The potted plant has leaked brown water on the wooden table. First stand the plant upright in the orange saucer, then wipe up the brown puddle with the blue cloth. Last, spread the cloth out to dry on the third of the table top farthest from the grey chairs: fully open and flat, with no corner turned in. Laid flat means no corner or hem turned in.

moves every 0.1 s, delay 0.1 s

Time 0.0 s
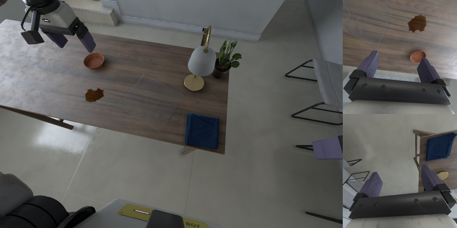C568 R595569253500600500402500520094e640530186 L424575341500600500402500520094e371542280

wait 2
R500501501500501502500
R499502502501502504500
R498504503502504507500e502507496
R496505505503506509500e502507494
R495506507503508512500e504511493
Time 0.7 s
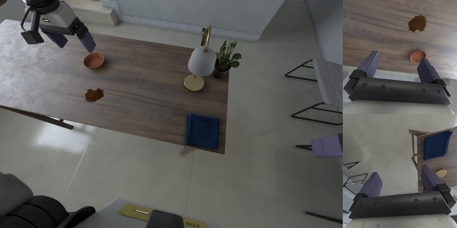C568 R594570254493600502403493524094e641532185 L424575341500600500402500520094e371542280

R495507509504509515500e504515494
R494507511505511518500e505519492
R493506514505512521500e506522492
R492506517505514523500e506525495
R491505520505515525500e506527496
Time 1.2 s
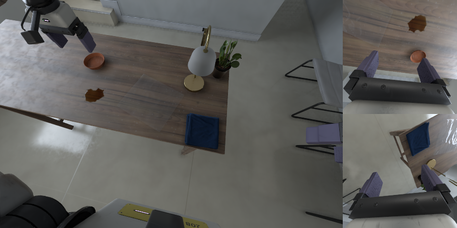C569 R591574260465593513416463539094e643540182 L424575341500600500402500520094e371542280

R491504523504516527500e506530499
R492503526504517528500e506533500
R493502530503518530500
R493501533502519531500e505534506
R494501536500519532500e504533509
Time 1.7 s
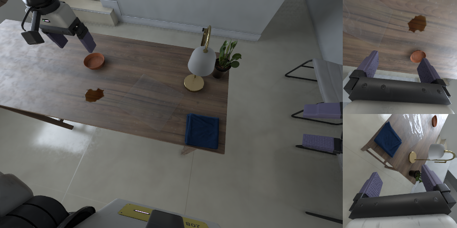C569 R587575273432565534459428555094e646555181 L424575341500600500402500520094e371542280

R495502538499519532500e504534513
R496504541497519532500e502533517 Le500501500
R496505543496519532500e501530520
R496507544494519531500e499528525
R495511545492518530500e498526528
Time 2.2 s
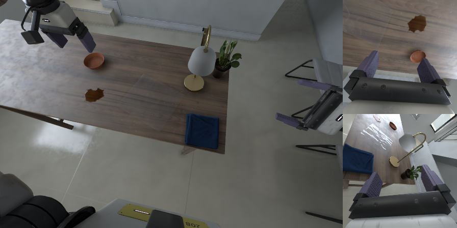C569 R584577293422524557523425562094e647572189 L424575341500600500402500520094e371542280

R493514544491517528500e497523530
R492518544490516526500e496519532
R491522542488516523500e495516533
R489524541487515520500e494512535
R488526538487514518500
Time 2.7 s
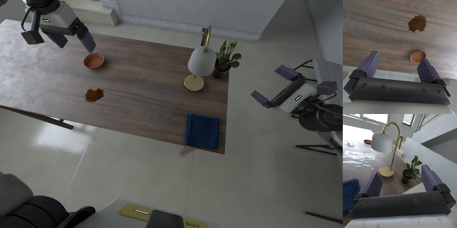C568 R580586316435503576569459560094e645584205 L424575341500600500402500520094e371542280

R487528534487514515500
R487530530487514512500
R488529527487513510500
R490529524488512507500
R491527521489512505500
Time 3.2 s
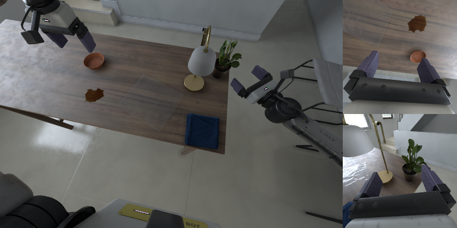C569 R574600332454508588588490547094e641586223 L424575341500600500402500520094e371542280

R493525517490511503500e491494526
R495523514491510502500e492492523
R497519511493509501500e492491521
R498516509494508500500e493491518
R499514507495507499500e494491515
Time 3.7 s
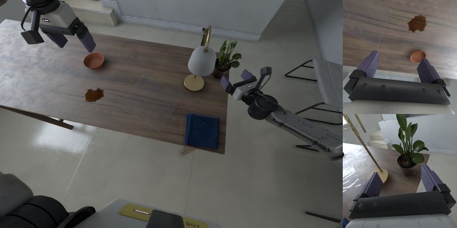C568 R571612340469520593595500531094e637583236 L424575341500600500402500520094e371542280

R500511505496506499500e495493512
R500508504497504499500e496495509
R501505502498503499500e497497506
R501503501e499496503
hold
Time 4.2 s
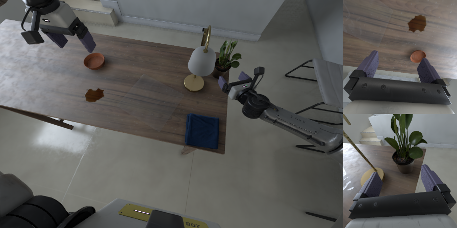C568 R571616342478526594597500523094e634580241 L424575341500600500402500520094e371542280

hold
hold
R500501501 L504501497500502500500
R500502502 L510503492500504500500
R500503504 L519506485500508500500
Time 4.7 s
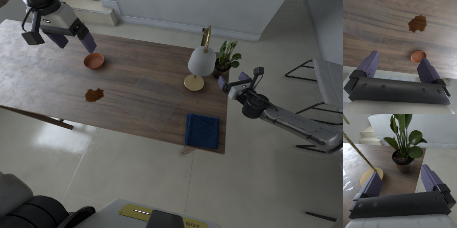C568 R571617343478526594597500523094e634579242 L425575340500600500402500522094e371542280

R500505507 L528508479500511500500
R501507509 L537510473500514500500
R501508510 L542512469500517500500e508496507
R501508510 L543513466500518500500
R500508510 L544513466500518500500
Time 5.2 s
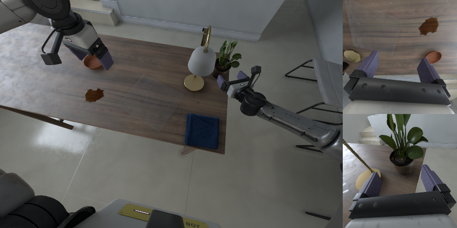C568 R571620347477526594597500523094e632581244 L441580328500600500410499544094e373542282

R500508510 L544513466499518499500
R501508510 L545513466499518499500e522494517
R501508510 L545513467500518499500
R501508510 L544513467500518500500
R501507510 L544514468499518500500
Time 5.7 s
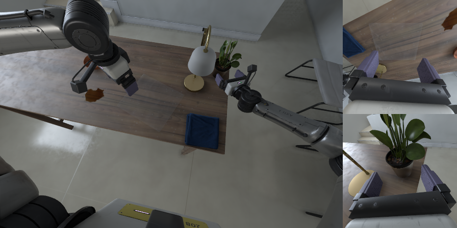C569 R571624352478526594597500523094e630584247 L464587310500600501428500570094e383539290

R500506510 L545516470499517500495e538495523
R499504511 L546518472500517499500
R499504511 L546520475500517499488
R498503511 L546522477500518499500
R498502512 L547524479500517500489
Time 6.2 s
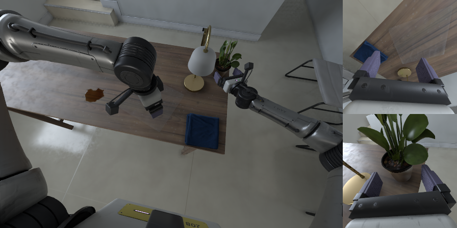C568 R571627357477526594597500523094e626587251 L487596296500600500453500588083e404538301

R498500512 L547525481500517500500e557508517
R497500512 L547526482500517500494e556510514
R497500512 L547526481500517499500e557513510
R496501512 L547527481500517499493
R497501512 L547526482500517499500
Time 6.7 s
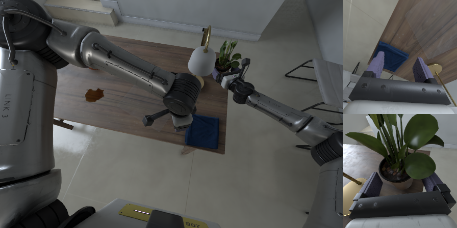C568 R570627364477526594597500523094e622588255 L511609286500600500482500598066e432544310

R498501512 L546526482500517500494
R497500511 L545525482500516500500
R498500510 L542524484500515500500
R498501508 L532518488500512499500e534511494
R498501505 L520511492500508499500
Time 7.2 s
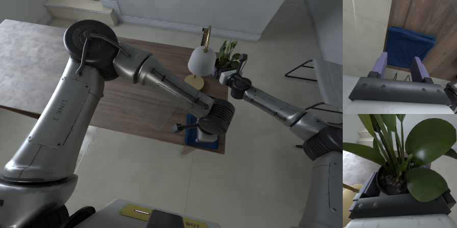C569 R568627369477526594597500523094e618588259 L533622277499600500510500599057e460554310

R499500503 L509504497
L503502500500501500497
R500500500 L500500501500500500497
R500500499500500500478
hold
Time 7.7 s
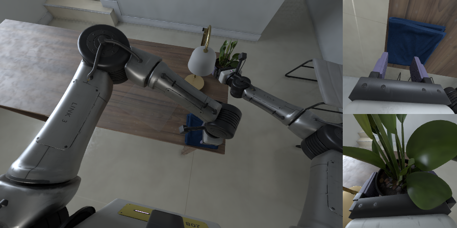C568 R568627371478526594597500523094e617588260 L537623275500600500515500599054e466555308

R500500500 L500500500
hold
hold
hold
hold
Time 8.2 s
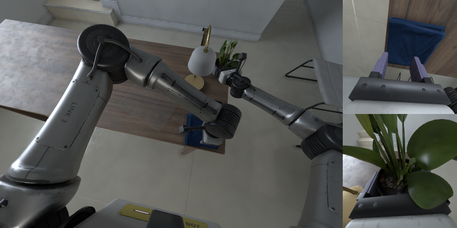C568 R568627370478526594597500523083e617588260 L537623275500600500515500599054e466555308

hold
R500497500 L500505500
R500494500 L501512500
R500487499 L501522500
R502482498 L502528501
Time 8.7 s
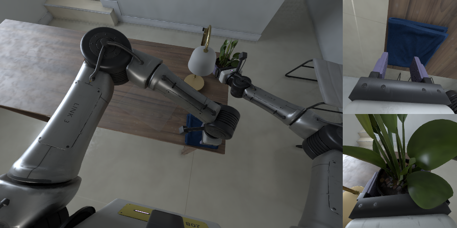C569 R568626370478526594597500523083e618587261 L537627275500600500515500599054e466557308

R505480494 L501528501
R507483490 L501525500
R508485485 L500520500
R509486483 L500516500
R509489483 L500509500
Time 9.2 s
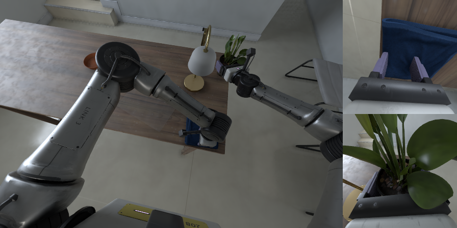C569 R571617365478526594597500523083e622580258 L538639276500600500515500599054e468565308

R508492486 L500505500
R505496492
hold
hold
L500504500500500500490
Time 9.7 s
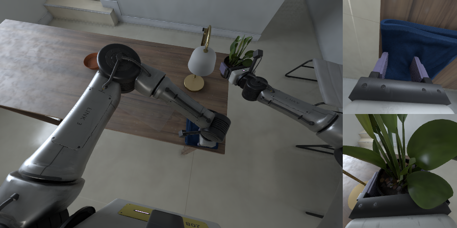C568 R574615361478526594597500523083e627578253 L538640276500600500515500599054e468566308

L500504500500500500490
L500504500500500500490
hold
L500504500500500500490
L499504499500500500490
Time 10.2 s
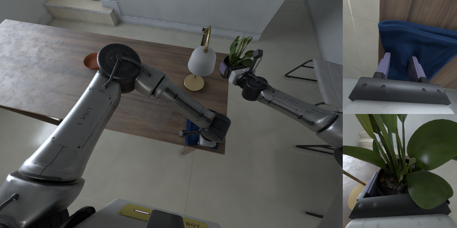C568 R573615361478526594597500523083e627578253 L538640276500600500515500599044e468566308

L499504499500500500490
L499504499500500500490
L499504500500500501490
L499504500500500501490
L499504499500500500490
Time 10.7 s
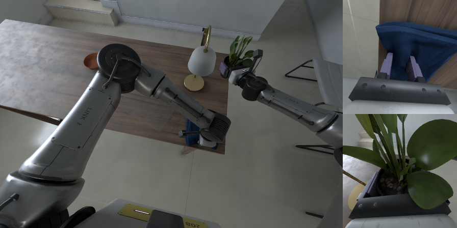C568 R573615361478526594597500523083e627578253 L538640276500600500515500599035e468566308

L499504499500500500490
L499504500499500500490
L499504499499500501490
L499505499500500501491
L499505498500500500492
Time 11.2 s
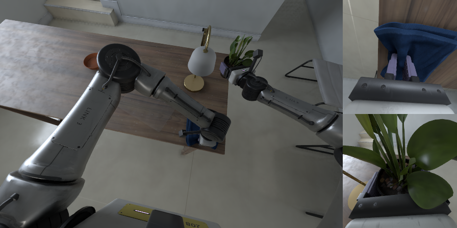C568 R573615361478526594597500523083e627578253 L538640276500600500515500599014e468566308

L499505499500500500494
L499505499499500500494
L499505499499500500494
hold
hold
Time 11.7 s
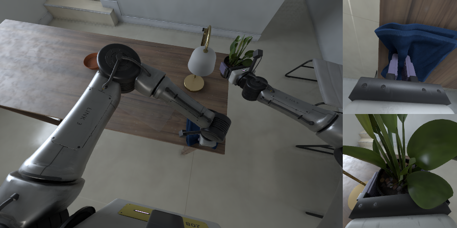C568 R573615361478526594597500523083e627578253 L538640276500600500515500599012e468566308

hold
hold
R500500499
R501499496 L498501500
R502498493500499500500 L498495500
